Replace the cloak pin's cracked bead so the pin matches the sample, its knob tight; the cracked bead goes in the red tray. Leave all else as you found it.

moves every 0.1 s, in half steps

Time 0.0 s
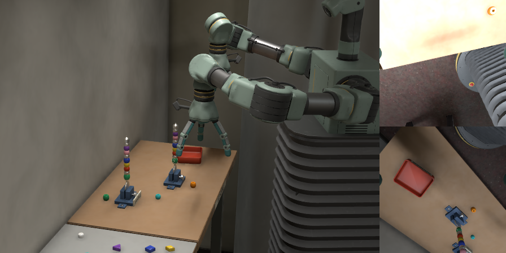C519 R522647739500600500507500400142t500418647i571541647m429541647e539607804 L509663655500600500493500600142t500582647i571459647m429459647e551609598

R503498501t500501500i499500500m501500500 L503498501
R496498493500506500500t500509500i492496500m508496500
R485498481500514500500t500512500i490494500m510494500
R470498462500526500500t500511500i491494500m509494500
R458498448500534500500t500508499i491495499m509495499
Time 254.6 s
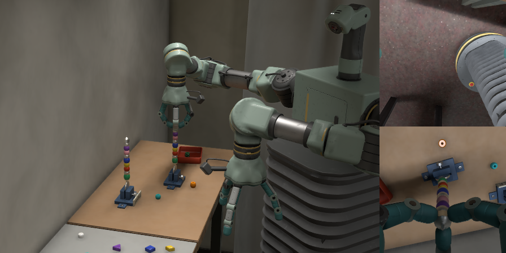C519 R488665700500600500414500448014t500485633i514507632m487508632e516633758 L531663551500600500449500586142t500582647i571459647m429459647e594608519

R502498499t500502498i498499498
Ri497498498m503498498
hold
Rt500503498m504498498
hold
Rt500498498i502501498m499501498
R503498501500498500500t500488499i510507499m490506499
R503498501500496500500t500479503i520513505m480511505
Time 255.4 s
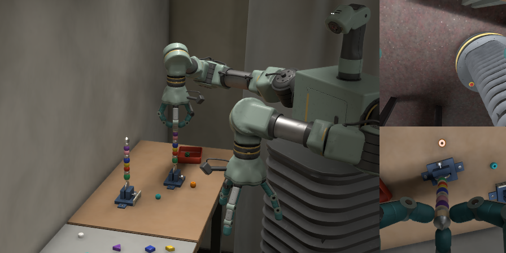C519 R488665699500600500415500448019t500481631i516508631m485509631e516633758 L531663551500600500449500586142t500582647i571459647m429459647e594608519

Rt500476512i525516515m475514515
R504494500t500480515i517511514m482510514
R504476500500498500500t500489510i510506509m490506509
R505454502500492500500i502501503m497501503
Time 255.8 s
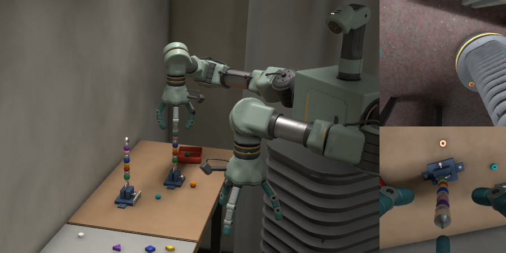C519 R488664700500600500416500446074t500455646i539523646m461523646e516633758 L531663551500600500449500586142t500582647i571459647m429459647e594608519

R508428507501484502500t500500501
R512410514501476502500
R525414538501468502500t500499500
R540434569500460500500
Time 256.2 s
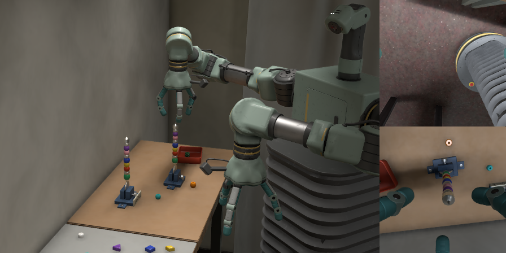C519 R489653701500600500422500438074t500455647i539523646m460523647e515627758 L531663551500600500449500586142t500582647i571459647m429459647e594608519

R557460601500454500500
R567480619499452498500
R564492613500458500500
R555496593500466500500
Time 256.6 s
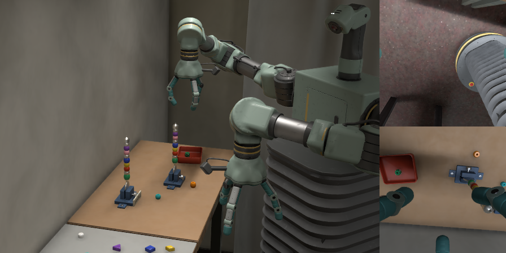C519 R499648720500600500441500419075t500454647i539523646m460523647e533620771 L532663551500600500449500586142t500582647i571459647m429459647e594608519

R538498561500476500500
R522498531
R509498513
hold
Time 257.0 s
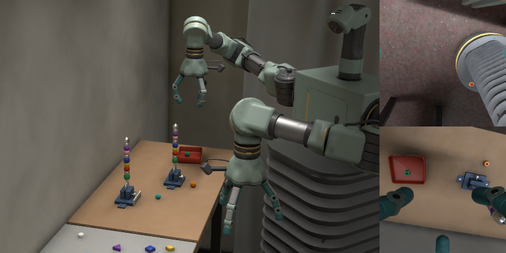C519 R502649726500600500448500415075t500454647i539523646m460523647e543618776 L531663551500600500449500586142t500582647i571459647m429459647e594609519

hold
hold
hold
hold
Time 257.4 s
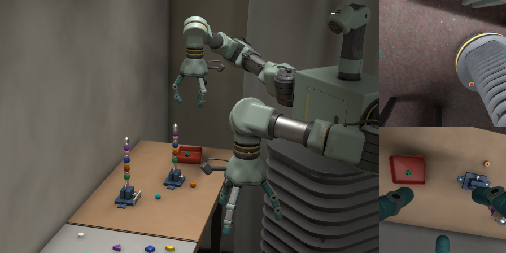C519 R502649726500600500448500415075t500454647i539523646m460523647e543618776 L531663551500600500449500586142t500582647i571459647m429459647e594609519

hold
hold
hold
hold
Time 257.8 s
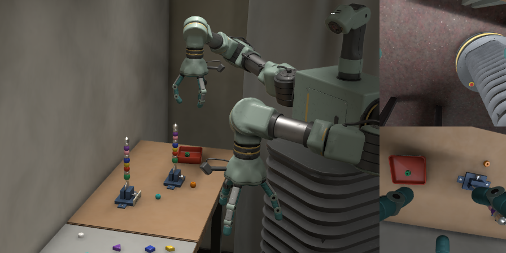C519 R502649726500600500448500415075t500454647i539523646m460523647e543618776 L531663551500600500449500586142t500582647i571459647m429459647e594609519

hold
hold
hold
hold
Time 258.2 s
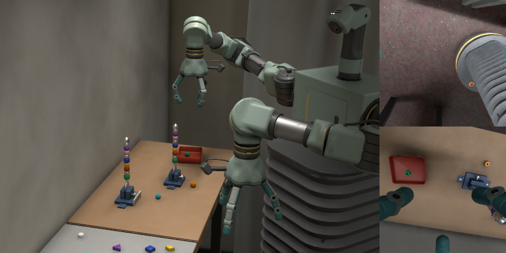C519 R502649726500600500448500415075t500454647i539523646m460523647e543618776 L531663551500600500449500586142t500582647i571459647m429459647e594609519

done
